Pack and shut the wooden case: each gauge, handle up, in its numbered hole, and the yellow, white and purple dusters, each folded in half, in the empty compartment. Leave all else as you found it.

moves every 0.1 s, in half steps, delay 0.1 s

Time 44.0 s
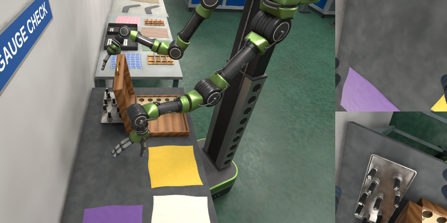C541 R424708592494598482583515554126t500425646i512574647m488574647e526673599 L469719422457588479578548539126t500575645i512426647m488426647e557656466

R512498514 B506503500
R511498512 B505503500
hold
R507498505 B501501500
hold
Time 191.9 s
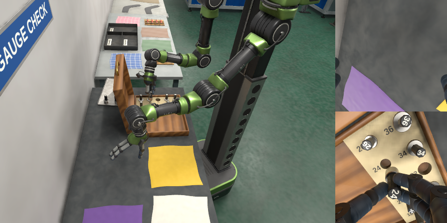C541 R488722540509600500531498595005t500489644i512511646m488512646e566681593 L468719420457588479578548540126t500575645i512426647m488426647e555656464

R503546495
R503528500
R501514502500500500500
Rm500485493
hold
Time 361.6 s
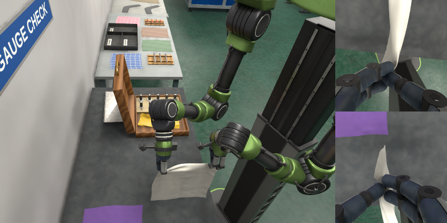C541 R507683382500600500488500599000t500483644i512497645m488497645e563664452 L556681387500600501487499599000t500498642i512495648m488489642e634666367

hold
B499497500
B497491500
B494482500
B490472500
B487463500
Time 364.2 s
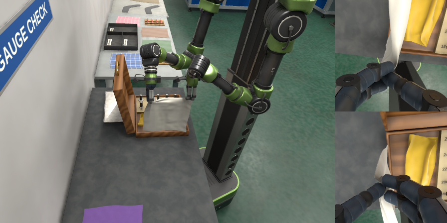C541 R490683482500600500487500599000t500483644i512497645m488497645e546664552 L539681488500600501487499599000t500498642i512495648m488489642e618666468

hold
hold
hold
hold
hold
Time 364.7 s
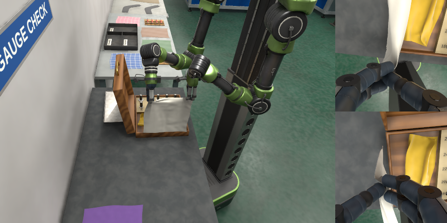C541 R491683483500600500487500599000t500483644i512497645m488497645e546664553 L539681488500600501487499599000t500498642i512495648m488489642e618666468

hold
hold
hold
hold
hold
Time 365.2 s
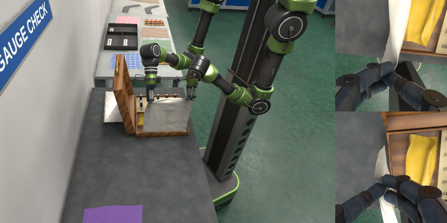C541 R491683482500600500487500599000t500483644i512497645m488497645e546664552 L539681488500600501487499599000t500498642i512495648m488489642e618666468

hold
hold
hold
hold
hold
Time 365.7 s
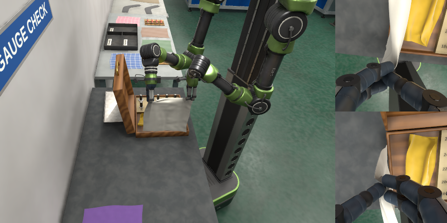C541 R491683482500600500487500599000t500483644i512497645m488497645e546664552 L539681488500600501487499599000t500498642i512495648m488489642e618666468

hold
hold
hold
hold
hold
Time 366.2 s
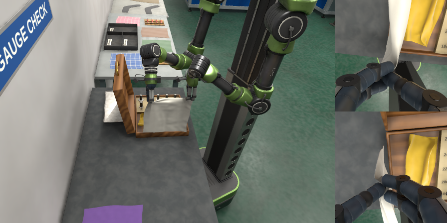C541 R491683482500600500487500599000t500483644i512497645m488497645e546664552 L539681488500600501487499599000t500498642i512495648m488489642e618666468

hold
hold
hold
hold
hold
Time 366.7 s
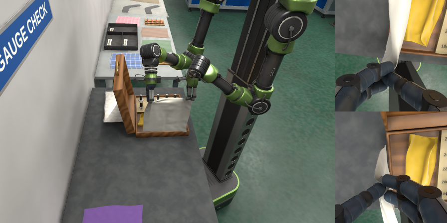C541 R491683482500600500487500599000t500483644i512497645m488497645e546664552 L539681488500600501487499599000t500498642i512495648m488489642e618666468

hold
hold
hold
hold
hold
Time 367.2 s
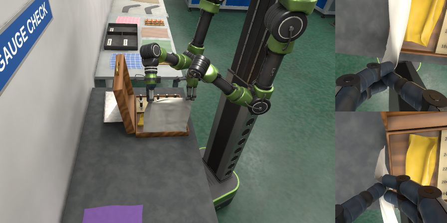C541 R491683482500600500487500599000t500483644i512497645m488497645e546664552 L539681488500600501487499599000t500498642i512495648m488489642e618666468

hold
hold
hold
hold
hold
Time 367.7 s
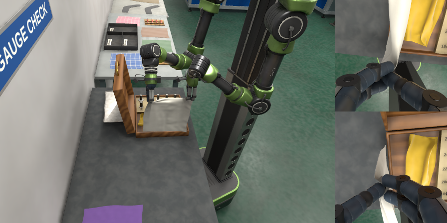C541 R491683482500600500487500599000t500483644i512497645m488497645e546664552 L539681488500600501487499599000t500498642i512495648m488489642e618666468

hold
hold
R499498508 L499498508
R496498520 L497498518
R493500535 L492498534
R491500545 L490498543
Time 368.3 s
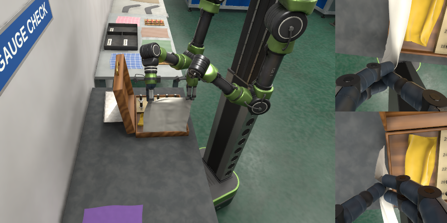C541 R490683484500600500487500599000t500483644i512497645m488497645e547664554 L539681490500600501487499599000t500498642i512495648m488489642e617666468

R490500552 L488498550
R490500552 L490498552
R490498552 L491498553
R491500553 L492498552
R491500553 L492498552
